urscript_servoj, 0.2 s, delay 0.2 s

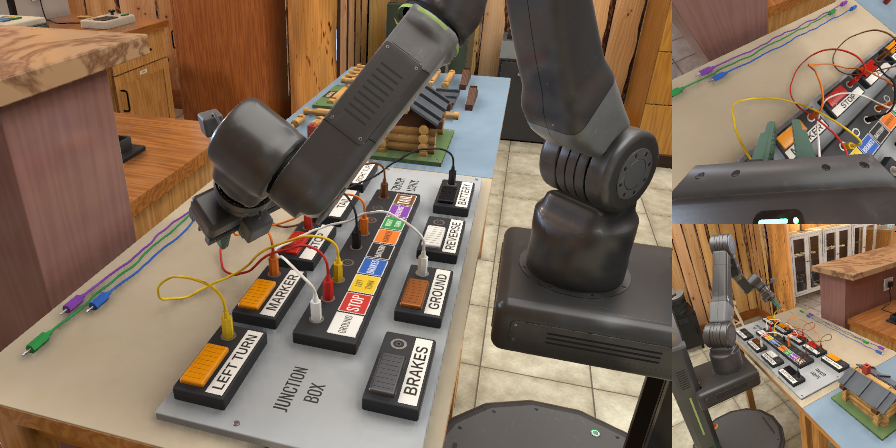R joints -49 41 92 -45 63 109, 518 247 154, 42 -49 -77, -57 -80 19, 21. Torso joints 369. Base. Camera 181 868 532, 26 -85 -46, -95 -30 0
servoj([-0.8617, 0.7212, 1.6057, -0.7932, 1.0979, 1.8975])
rq_move(205)
set_torso([0.369])
set_base([0.000, 0.000, 0.0000])

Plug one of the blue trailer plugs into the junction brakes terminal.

servoj([-0.6315, 0.7069, 1.6164, -0.8253, 1.0861, 1.2156])
set_base([0.000, 0.000, 0.0002])
